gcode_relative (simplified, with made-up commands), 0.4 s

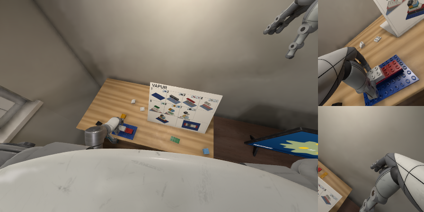R 510 -320 574, -1 -1 -100, 100 0 -1, 104, tips 9 -10 133, 25 112 135, 7 113 135, -11 113 131. L 343 290 46, 0 0 -100, -99 16 0, 14, tips 16 -29 122, 18 -71 123, 7 -49 68, -11 -46 60. Base. Head 6 60. Camera 149 6 765, 48 5 -88, 10 -100 0

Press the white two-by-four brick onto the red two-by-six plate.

T1 G91 G1 X-0.5 Y-0.2 Z0.2
T2 G91 G1 X-0.5 Y-0.2 Z-10.6 A0.0 B0.0 C0.0 S0.0
